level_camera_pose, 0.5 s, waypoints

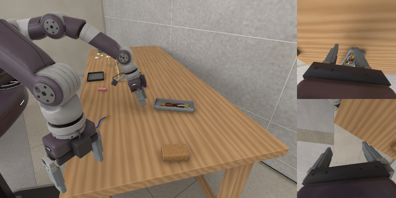R -165 352 286, 0 100 0, 58 0 81, 94. L -28 406 721, 32 95 1, 1 -1 100, 50. Camera 480, 0 49 87, 100 1 0
R459588321500600500558500581094 L493602430532595501501499600050

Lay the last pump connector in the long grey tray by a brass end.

L452603404509600498453506588050
